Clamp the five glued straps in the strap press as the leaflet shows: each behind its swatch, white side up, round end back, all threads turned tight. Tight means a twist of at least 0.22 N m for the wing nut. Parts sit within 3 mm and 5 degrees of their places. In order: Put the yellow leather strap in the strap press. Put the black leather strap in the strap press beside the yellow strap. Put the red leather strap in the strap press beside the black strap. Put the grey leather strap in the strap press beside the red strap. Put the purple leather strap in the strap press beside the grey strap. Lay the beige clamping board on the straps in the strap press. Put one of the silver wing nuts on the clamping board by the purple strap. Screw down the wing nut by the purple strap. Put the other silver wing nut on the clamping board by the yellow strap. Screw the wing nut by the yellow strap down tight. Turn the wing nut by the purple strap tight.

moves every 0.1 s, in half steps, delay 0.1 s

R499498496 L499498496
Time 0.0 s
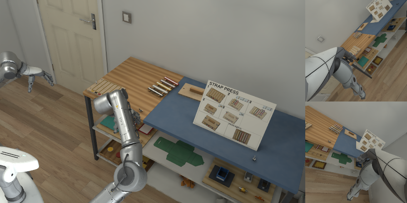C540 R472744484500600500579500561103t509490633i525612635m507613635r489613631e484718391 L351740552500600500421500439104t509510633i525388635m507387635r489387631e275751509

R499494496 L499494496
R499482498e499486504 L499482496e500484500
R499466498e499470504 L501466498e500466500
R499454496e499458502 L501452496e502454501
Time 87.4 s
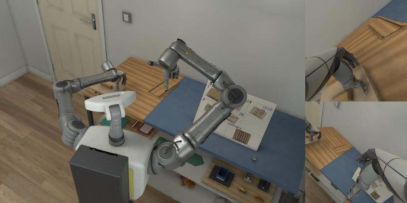C540 R527716536500600499535501594103t509490633i525612635m507613635r489613631e593690476 L456803641500600500446500416045t513481635i526420636m507420635r489457571e378752558

L504498451e476498490
L479498461e465492484
L461500477
L456500498t499504501
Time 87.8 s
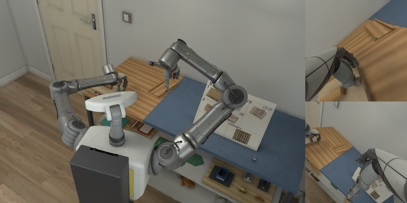C540 R528716536500600499535501594103t509490633i525612635m507613635r489613631e594690475 L453803634500600500446500416038t515474633i526420636m507420635r489457571e371751555

L460500518t499506501
L475498536t499506501
L494500544t499504500
L519498538
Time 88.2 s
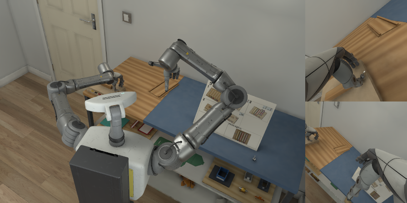C540 R528716536500600499535501594103t509490633i525612635m507613635r489613631e594690475 L449803640500600500447500415047t513483635i526420636m507420635r489457571e372751556

L534498524
L542496501t501495500
L542496480t501493500
L532498462t501492500
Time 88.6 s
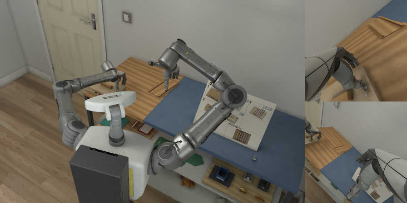C540 R527716536500600499535501594103t509490633i525612635m507613635r489613631e593690476 L456803642500600500446500416046t513482634i526420636m507420635r489457571e378752558

L511498453t501494499
L487500458
L468498468
L458500488t499505501
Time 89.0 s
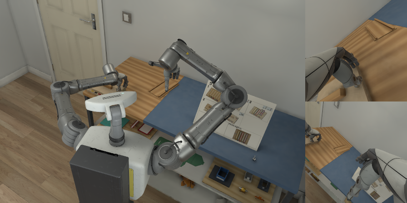C540 R528716536500600499535501594103t509490633i525612635m507613635r489613631e594690475 L455803634500600501446500416036t515472633i526420636m507420635r489457571e372752556

L457500509t499507501
L469500530t499508501e504492501
L482500542t499508501
L507500542
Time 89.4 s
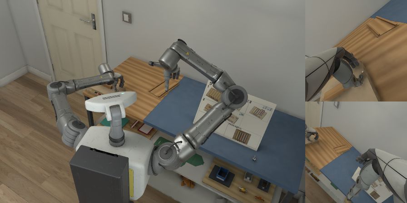C540 R528716536500600499535501594103t509490633i525612635m507613635r489613631e594690475 L449803639500600500447500415046t513483634i526420636m507420635r489457571e371751555

L527500532
L540498511t501496500
L544496489t501494500
L535496470t501492500
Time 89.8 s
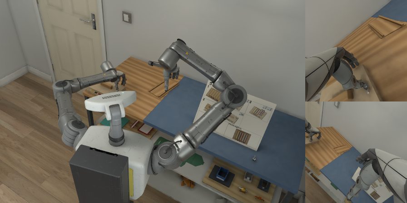C540 R527716536500600499535501594103t509490633i525612635m507613635r489613631e594690476 L454804643500600500446500416047t513483634i526420636m507420635r489457571e378752558

L523496455t501494500
L500498456
L484498465
L475500479t500503500
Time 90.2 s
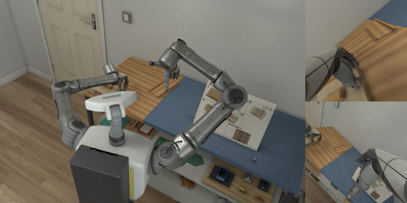C540 R528716536500600499535501594103t509490633i525612635m507613635r489613631e594690475 L456803635500600501446500416038t515474634i526420636m507420635r489457571e373752557

L473500491t499504500
L479500499t499506500
L484500503t499507500
Lt499507500
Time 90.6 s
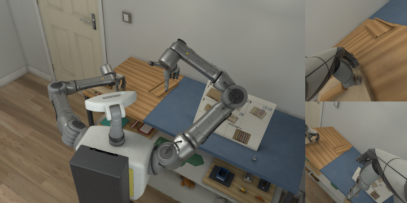C540 R528716536500600499535501594103t509490633i525612635m507613635r489613631e594690475 L453803634500600500446500416039t514475634i526420636m507420635r489457571e370752555

Lt499507500
Lt499507500
Lt499506501
Lt499505501
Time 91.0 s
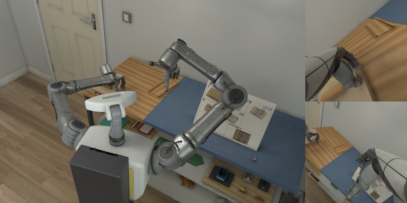C540 R528716536500600499535501594103t509490633i525612635m507613635r489613631e594690476 L452804634500600500447500415043t514479633i526420636m507420635r489457571e370752555

hold
hold
hold
L499478496t500502500
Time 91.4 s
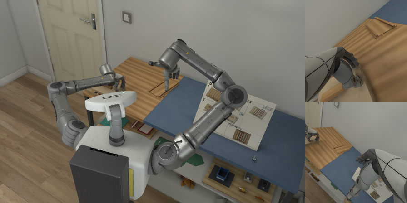C540 R528716536500600499535501594103t509490633i525612635m507613635r489613631e594690476 L452804634500600500447500415044t513481634i526420636m507420635r489457571e370752555

L503456491500502500500
L507434485500506500500e501462503
L512422477500514500500t500498500i500503500m500501500
L519408462500526500500t501494500i500506500m500505500
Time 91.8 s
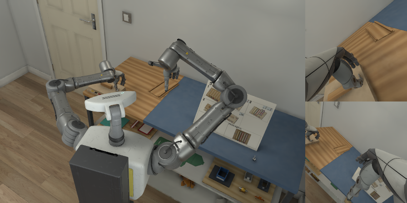C540 R528716536500600499535501594103t509490633i525612635m507613635r489613631e593690476 L453792632500600500443500418045t513482634i526421636m507420635r489457571e369745555

L526400447500538500500t502490500i500506500
L531400439500544500500t502489500i500506500m500505500
L529406438498546499500t501496500i500504500m500505500
L526424447498538499500t501496500
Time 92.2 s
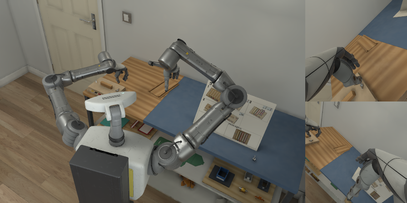C540 R528716536500600499535501594103t509490633i525612635m507613635r489613631e593690476 L459772620500600501421501438028t515471634i526428636m507427635r489457571e368736553

L520444458498530499500t500495499i499504499m499503499
L512470477498516499500t500499500i500501500m500501500
L505486491498506499500t500499500i500501500
Lt500494498i500503499m500503499r500500498
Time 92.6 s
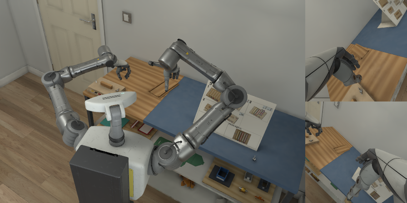C540 R528716536500600499535501594103t509490633i525612635m507613635r489613631e594690476 L462765615501600500414501449023t515469634i525430636m507429635r489457571e369733553

Lt500501500i500499500m500500501r500500501
Lr500500501
Lm500499501 B500499496
Lt500501501 B499498488
